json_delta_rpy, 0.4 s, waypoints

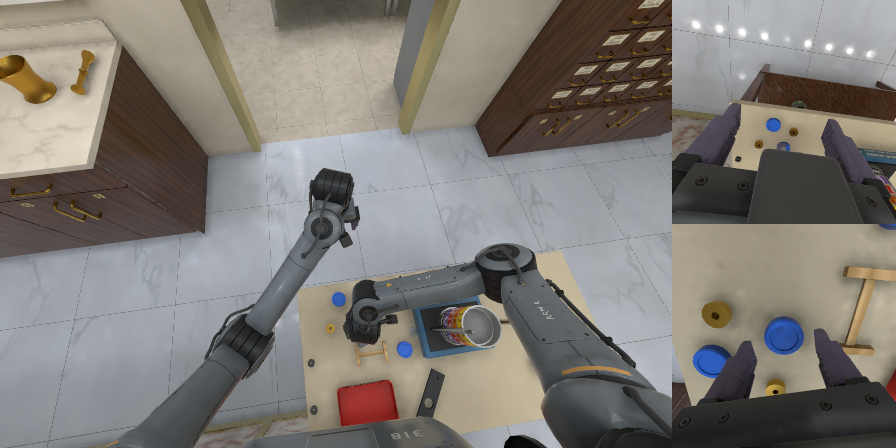R 198 -73 42, 0 -1 -100, -95 -30 0, 66. L 462 -28 261, 0 0 -100, 0 -100 0, 94. Base. Camera 216 -6 912, 36 -4 -93, -11 -99 0

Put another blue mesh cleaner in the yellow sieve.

{"right": {"position": {"x": 0.2, "y": -0.7, "z": -18.3}, "rotation": {"roll": 0.4, "pitch": 0.0, "yaw": 0.0}}, "left": {"position": {"x": 0.0, "y": -0.1, "z": 0.0}}, "base": {"forward": 0.1, "left": 0.0, "turn_left": 0.0}}
